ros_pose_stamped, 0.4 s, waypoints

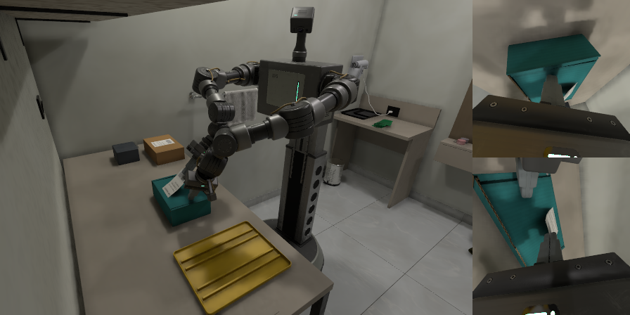R 667 -12 142, 71 -11 -69, 69 -10 72, 0. L 697 74 87, 14 -52 -84, 88 -33 35, 0. Base. Camera 1090 789 633, -58 -69 -43, -77 64 2
right_pose: {position: {x: 0.6670, y: -0.0120, z: 0.1419}, orientation: {x: 0.696, y: 0.602, z: 0.255, w: 0.297}}
right_gripper: {position: 0.0000}
left_pose: {position: {x: 0.6973, y: 0.0744, z: 0.0872}, orientation: {x: 0.810, y: 0.515, z: -0.084, w: 0.266}}
left_gripper: {position: 0.0000}
base: {forward: 0.0000, left: 0.0000, turn_left: 0.000}

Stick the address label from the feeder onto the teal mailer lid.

right_pose: {position: {x: 0.6506, y: -0.0090, z: 0.1054}, orientation: {x: 0.696, y: 0.602, z: 0.255, w: 0.297}}
right_gripper: {position: 0.0150}
left_pose: {position: {x: 0.6970, y: 0.0739, z: 0.0858}, orientation: {x: 0.811, y: 0.515, z: -0.085, w: 0.266}}
base: {forward: 0.0000, left: 0.0000, turn_left: -0.001}
